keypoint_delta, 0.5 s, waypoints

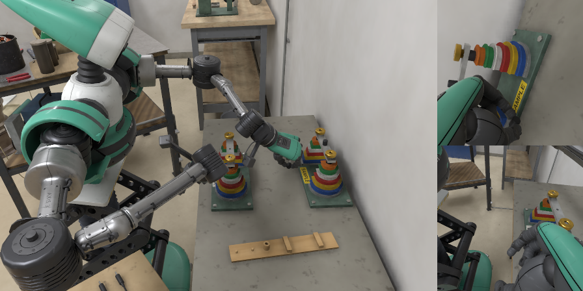R -115 579 690, -48 86 14, 27 -1 96, 25, tips 15 19 124, 15 74 126, 7 44 74, -10 40 66, -21 39 59. L 184 658 854, 15 88 46, -95 -1 32, 2, tips 15 -35 124, 16 -60 125, 6 -44 67, -10 -41 59, -22 -41 54. Base. Camera 1531, -3 56 83, 100 5 0

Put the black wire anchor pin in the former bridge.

R500500500502499505499499496t500500500i500500500m500500500r500500500l500500500 L470437534485526432475526432t501494499i501507498m500500500r500500501l500500500 B500500500
